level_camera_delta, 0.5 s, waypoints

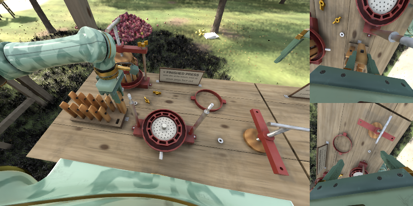R 441 197 270, 0 100 0, 43 0 -90, 110. L -151 345 282, 0 100 0, -15 0 -99, 29. Base. Head 9 54. Camera 1369, 0 81 59, 100 0 0

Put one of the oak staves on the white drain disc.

R500500500500500500500 L638471481500500500471 E499500
